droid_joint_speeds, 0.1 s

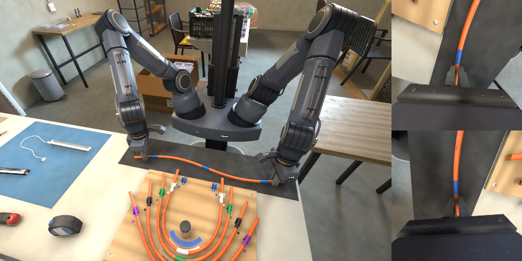R joints 29 28 33 113 -45 54 -74, 413 -243 15, 0 -1 -100, 96 29 0, 9. L joints -1 24 -7 111 -25 45 -62, 418 261 15, 0 0 -100, -96 -28 0, 9. Torso joints 398. Base. Camera 833 71 599, -71 -17 -68, -22 97 -1

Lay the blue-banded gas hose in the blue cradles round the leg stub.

[0.02, -0.15, 0.09, -0.02, 0.15, 0.13, -0.09, 1.00, -0.05, -0.14, 0.03, -0.03, 0.04, 0.19, -0.01, 1.00, 0.001, 0.000, 0.000, 0.00]
